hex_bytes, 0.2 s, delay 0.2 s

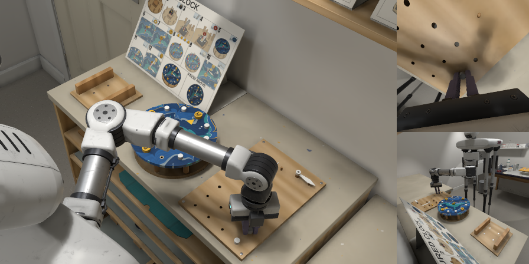R 145 1007 649, 0 100 0, 100 0 9, 14. Base. Camera 1020, 1 72 70, 100 -2 0

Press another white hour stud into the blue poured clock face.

80E7EF750800800800F1A800800800
